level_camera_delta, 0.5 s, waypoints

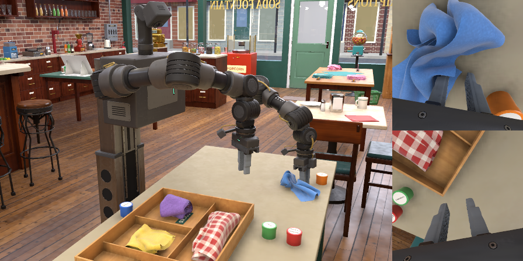R 165 486 1265, 0 100 0, -38 0 93, 28. L 450 642 1498, 6 100 -6, 66 1 75, 25. Base. Camera 657, 0 26 96, 100 0 0

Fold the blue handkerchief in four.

R500500500 L498498496493500506483 B500500499
